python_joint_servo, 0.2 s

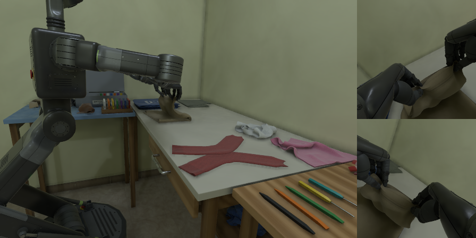R joints 85 36 -94 108 -158 59 -88, 574 -56 947, 36 23 -91, 92 5 38, 0, tips 17 39 123, 22 50 126, 2 47 126, -12 45 121, -28 49 109. L joints 93 40 -104 103 26 -37 89, 590 67 947, 30 -33 -90, -89 22 -39, 0, tips 17 -35 123, 22 -51 126, 2 -46 125, -13 -48 121, -28 -49 109. Torso joints 281. Base. Camera -115 -1014 1139, 58 77 -26, 80 -60 4
right.servo_j([1.484, 0.632, -1.649, 1.887, -2.763, 1.038, -1.528])
right.gripper.move(0.000)
right.move_thumb(0.017, 0.039, 0.123)
right.move_index(0.022, 0.050, 0.126)
right.move_middle(0.002, 0.047, 0.126)
right.move_ring(-0.012, 0.045, 0.121)
right.move_little(-0.028, 0.049, 0.109)
left.servo_j([1.616, 0.702, -1.820, 1.793, 0.455, -0.639, 1.551])
left.gripper.move(0.000)
left.move_thumb(0.017, -0.035, 0.123)
left.move_index(0.022, -0.051, 0.126)
left.move_middle(0.002, -0.046, 0.125)
left.move_ring(-0.013, -0.048, 0.121)
left.move_little(-0.028, -0.049, 0.109)
torso.move(0.281)
base.move(0.000, 0.000, 0.000)

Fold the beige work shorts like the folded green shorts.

right.servo_j([1.485, 0.633, -1.649, 1.889, -2.764, 1.040, -1.528])
right.move_thumb(0.019, 0.067, 0.110)
right.move_index(0.019, 0.032, 0.117)
right.move_middle(0.005, 0.038, 0.120)
right.move_ring(-0.012, 0.047, 0.122)
right.move_little(-0.028, 0.050, 0.109)
left.servo_j([1.617, 0.704, -1.820, 1.796, 0.454, -0.640, 1.551])
left.move_thumb(0.019, -0.063, 0.110)
left.move_index(0.018, -0.030, 0.116)
left.move_middle(0.005, -0.038, 0.120)
left.move_ring(-0.013, -0.047, 0.121)
